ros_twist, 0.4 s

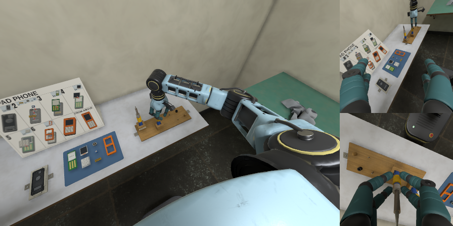R 510 -191 147, 0 0 -100, -37 93 0, 12, tips 19 -14 131, 19 14 131, -19 17 132, -19 -16 132. L 321 366 367, 56 -62 -55, -82 -50 -27, 112, tips 19 66 131, 19 -66 131, -19 -66 131, -19 66 131. Base. Head -28 52. Camera 118 -35 703, 54 -29 -79, -48 -88 0

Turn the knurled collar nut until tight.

right_twist: {linear: {x: 0.012, y: 0.037, z: 0.000}, angular: {x: -0.01, y: 0.00, z: -2.13}}
right_gripper: {position: 0.012}
right_thumb: {thumb_x: 0.000, thumb_y: 0.000, thumb_z: 0.000}
right_index: {index_x: 0.000, index_y: 0.000, index_z: 0.000}
right_middle: {middle_x: 0.000, middle_y: -0.005, middle_z: -0.003}
right_ring: {ring_x: 0.000, ring_y: 0.005, ring_z: -0.001}
left_twist: {linear: {x: 0.000, y: 0.000, z: 0.000}, angular: {x: 0.00, y: 0.00, z: 0.00}}
left_gripper: {position: 0.112}
left_thumb: {thumb_x: 0.000, thumb_y: 0.000, thumb_z: 0.000}
left_index: {index_x: 0.000, index_y: 0.000, index_z: 0.000}
left_middle: {middle_x: 0.000, middle_y: 0.000, middle_z: 0.000}
left_ring: {ring_x: 0.000, ring_y: 0.000, ring_z: 0.000}
cmd_vel: {linear: {x: 0.000, y: 0.000}, angular: {z: 0.000}}
head: {pan: 0.00, tilt: 0.00}
